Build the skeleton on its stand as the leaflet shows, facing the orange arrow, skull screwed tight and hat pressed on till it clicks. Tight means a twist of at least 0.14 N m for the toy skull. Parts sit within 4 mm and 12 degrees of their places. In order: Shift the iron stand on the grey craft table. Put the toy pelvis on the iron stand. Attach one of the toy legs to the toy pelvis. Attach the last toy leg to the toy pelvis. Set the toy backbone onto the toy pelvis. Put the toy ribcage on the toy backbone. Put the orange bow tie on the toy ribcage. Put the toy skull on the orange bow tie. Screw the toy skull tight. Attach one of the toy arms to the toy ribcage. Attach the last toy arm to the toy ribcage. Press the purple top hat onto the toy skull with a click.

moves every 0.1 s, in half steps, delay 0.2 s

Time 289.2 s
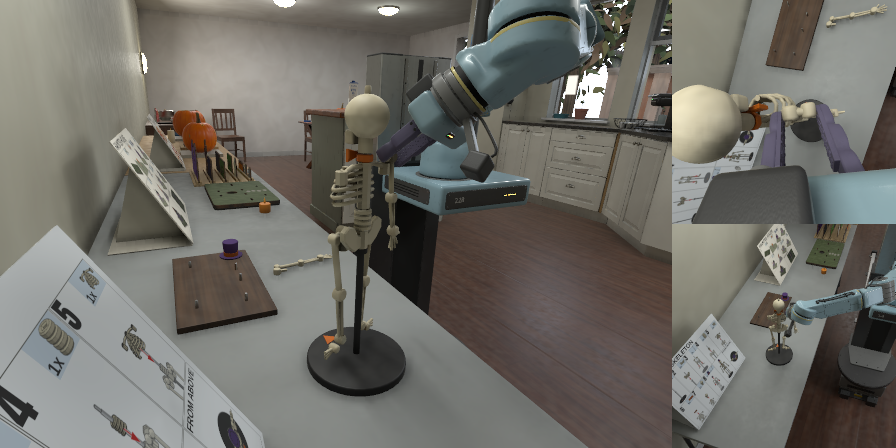C518 R517519371432566532561527575031e594478425

R500500500500500500510
R500500500500500500507
hold
hold
hold
R500496497
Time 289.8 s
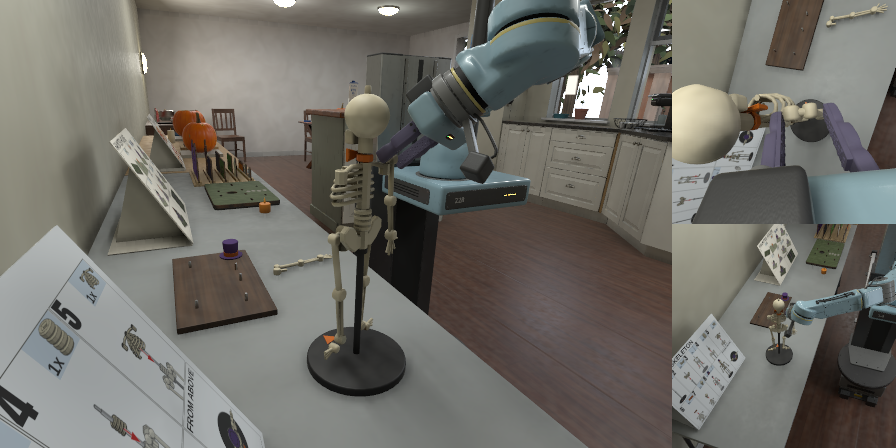C518 R517519371432566532561527575038e594478425

R509488492
R522478487
R532476491502494491500
R533480499505484473500
R529488518509474460500
R529496536510466453500
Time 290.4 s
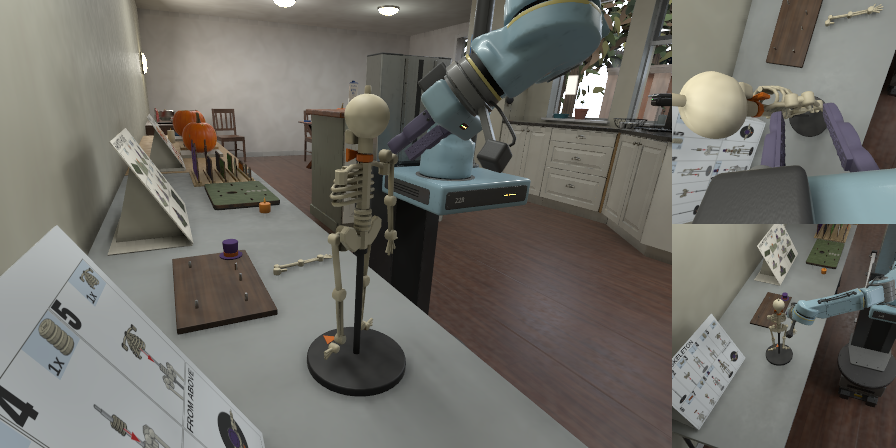C518 R521515369433567531560525576038e595477425

R526510552507462450500
R514522566504460450500
R497538575503460454500
R481550579499464462500
R465560579497470468500
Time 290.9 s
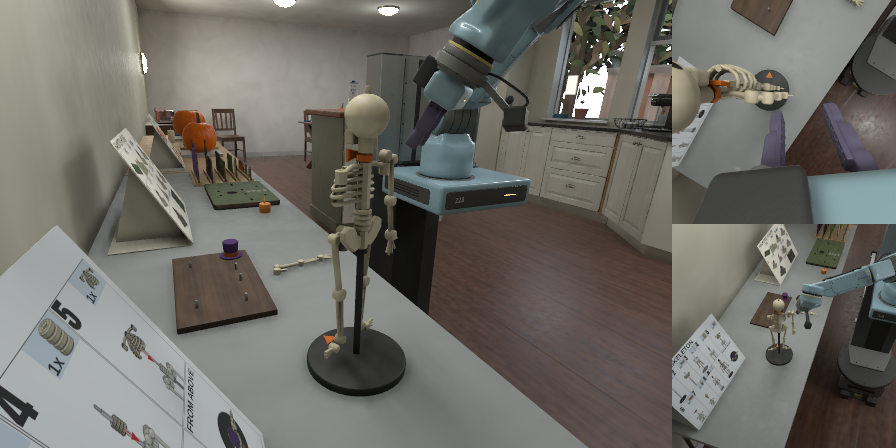C518 R528516380459589519537498593038e594453436

R453562574497476476500
R447564566498484485500
R441568563499490489500
R437568559500494494500
R435568555
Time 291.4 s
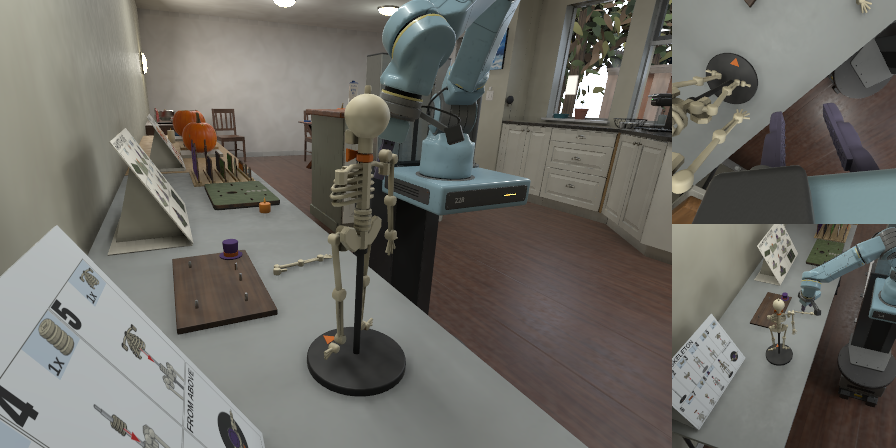C518 R518532400480598508510493599038e579441445

R432570552
R432570549500500497500
R431572548500498497500
R429572544498496496500
R433572539498492493500
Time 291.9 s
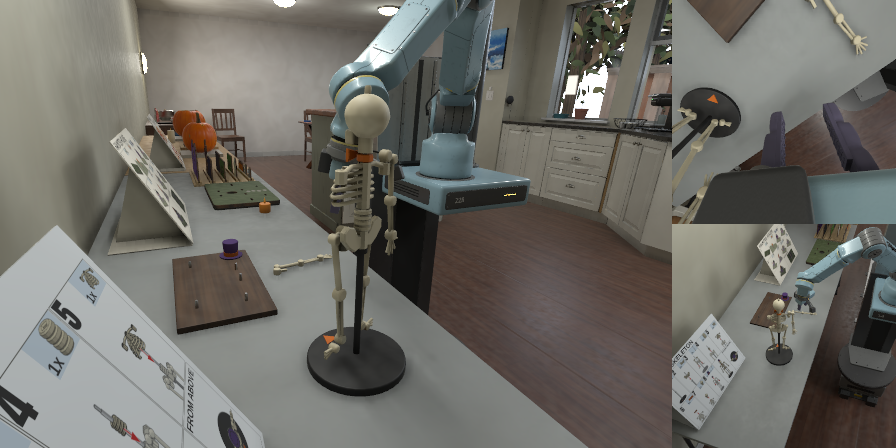C518 R500551415483598508507493600038e561447443

R432574541498488490500
R431576538495484488500
R434578535494482486500
R445572532495482485500
R462558525494484486500
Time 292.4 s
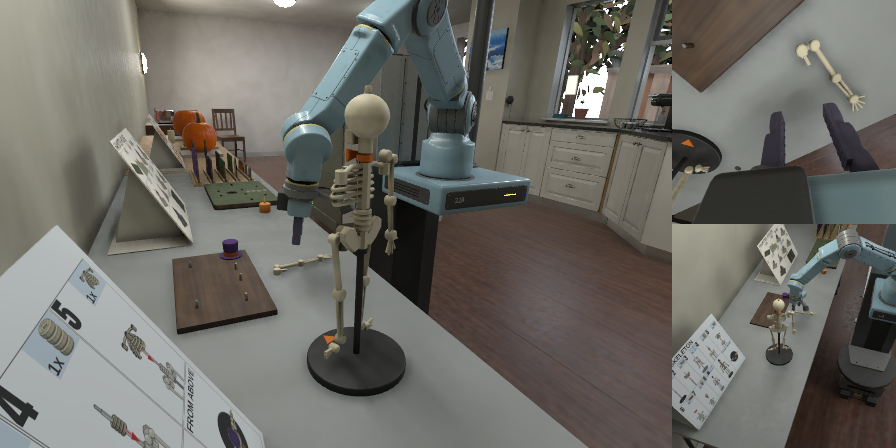C518 R481572426490599505497495600038e535459446

R478536515495490490500
R491514508
R499502499
hold
hold
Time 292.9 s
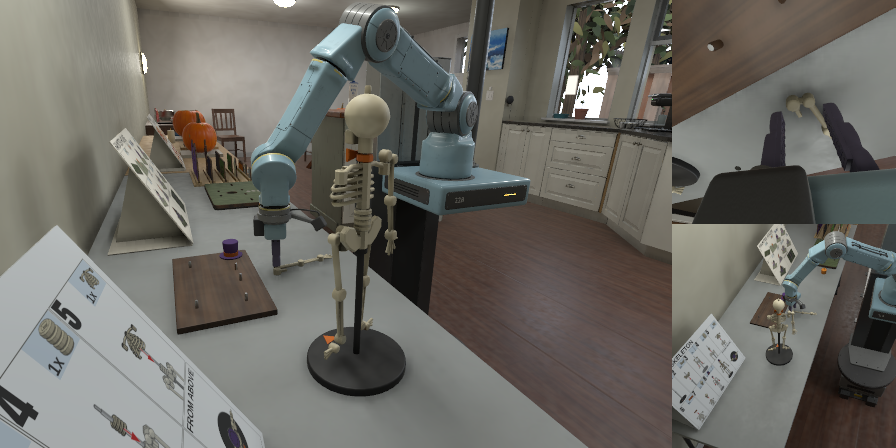C518 R472585432500600500486500599038e518470454

R500512500
R501522499
R500526500
R500524503
R500518503
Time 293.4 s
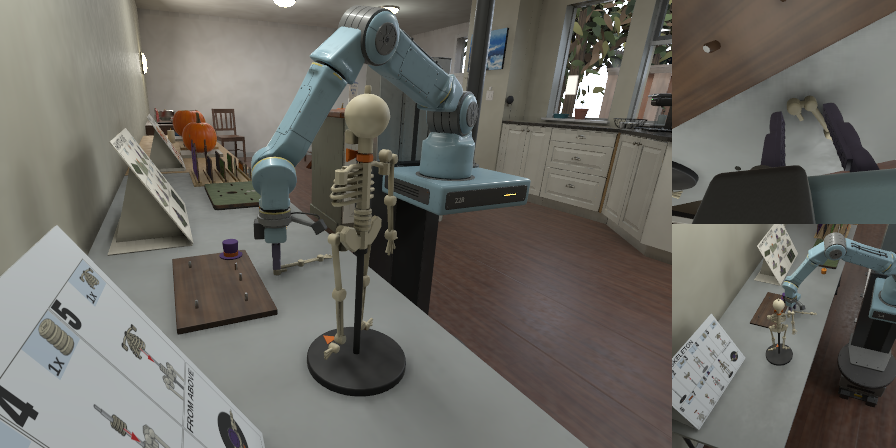C518 R472588432500600500486500599038e517473453

R499510501
hold
hold
R500500500500498500462
hold
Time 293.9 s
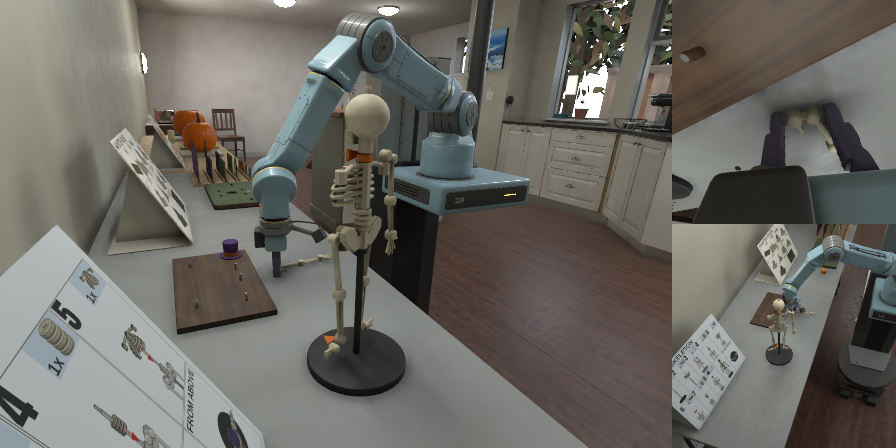C518 R472591432500600500486500599038e516475453

hold
hold
hold
hold
R500498500
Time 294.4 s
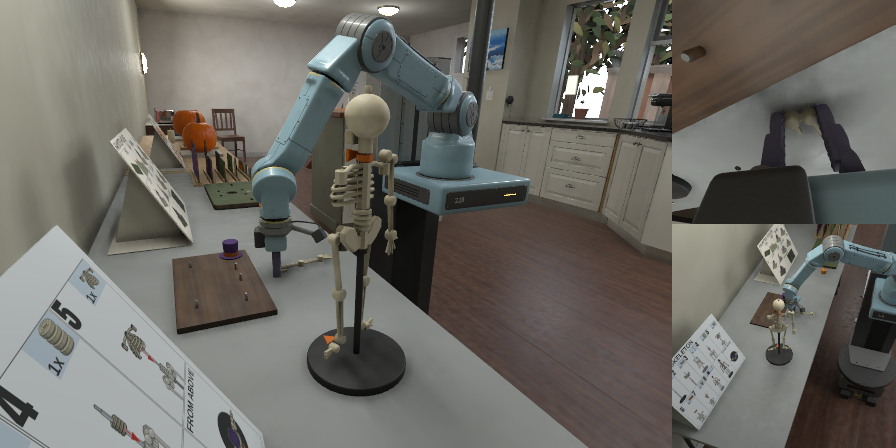C518 R472591432500600500485500599031e516474453

R500492500
R500484500
R500470500
R500462500
R501474501
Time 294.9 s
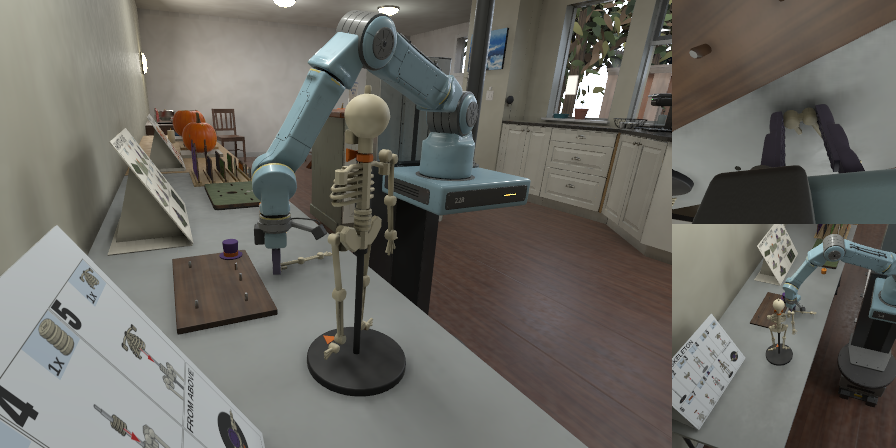C518 R472589432500600500485500599031e517473453

hold
R500500500
hold
R500496500499500499500
R501476496493490493500
R502452489485476487500
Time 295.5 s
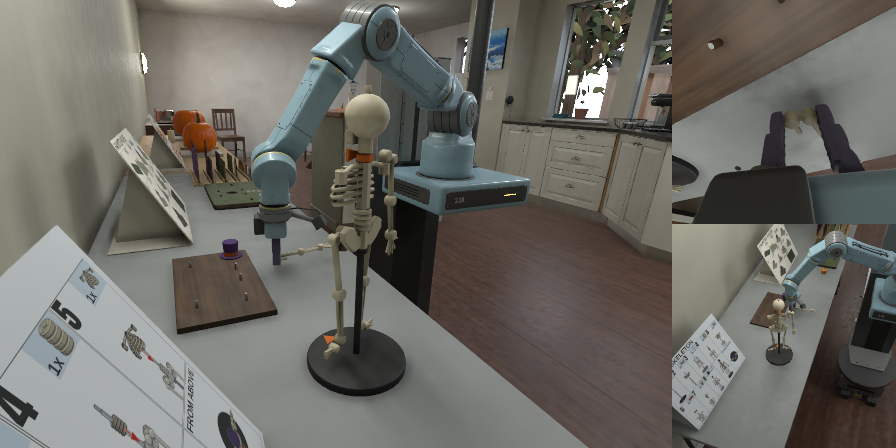C518 R472584433500600500485500599031e518469454

R504428477479464481500
R506416463473456479500
R507412450469454478500
R506410442466454478500
R510412434463454481500
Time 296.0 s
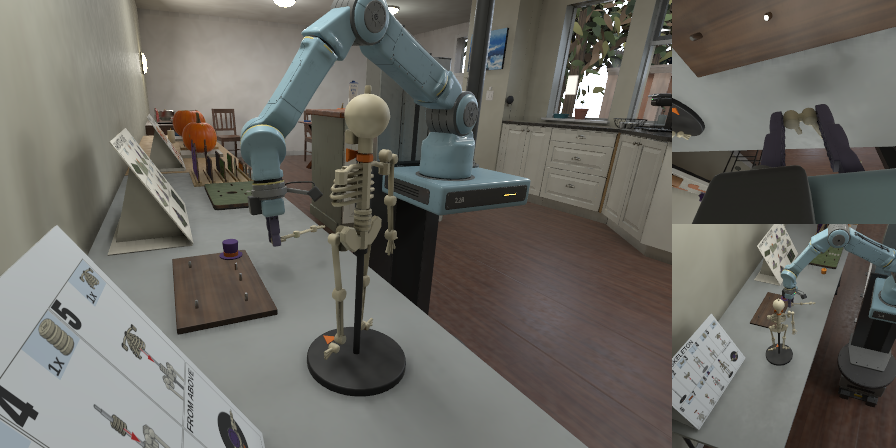C518 R473570428513598487462517591031e513461466

R513414428461456484500
R515418425458458487500
R517422424455460487500
R519424424454462489500
R522426424453464490500
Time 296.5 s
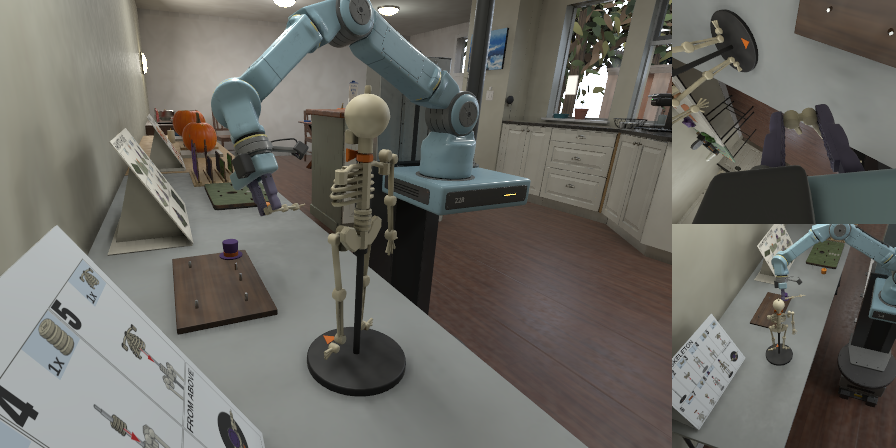C518 R476544408540584464433554552031e505461476

R525430423450466493500
R528432420449468495500
R532436422447472496500
R534440426447474496500
R537446426445476496500
